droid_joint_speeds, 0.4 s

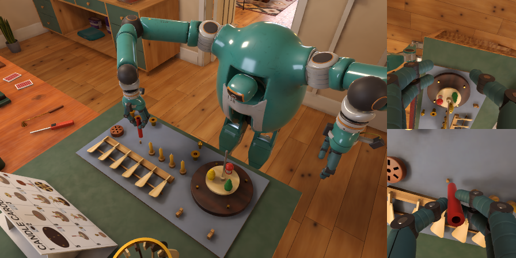R joints 85 80 -74 108 95 -81 -64, 449 -309 134, -1 0 -100, -35 94 0, 7, tips 0 -12 145, 12 13 146, -12 12 146. L joints 91 96 -56 110 -70 102 49, 392 365 306, 0 0 -100, 99 17 0, 50, tips 0 34 145, 12 -33 147, -12 -33 147. Torso joints 467. Base. Camera 946 321 850, -59 -41 -69, -58 81 0

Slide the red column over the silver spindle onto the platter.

[0.37, -0.30, 0.07, 0.07, 0.17, -0.28, 0.45, 1.00, 0.000, 0.000, 0.000, 0.000, 0.000, 0.000, 0.000, 0.000, 0.000, 0.00, 0.00, 0.00, 0.00, 0.00, 0.00, 0.00, 0.60, 0.000, 0.000, 0.000, 0.000, 0.000, 0.000, 0.000, 0.000, 0.000, 0.000, 0.000, 0.000, 0.000]
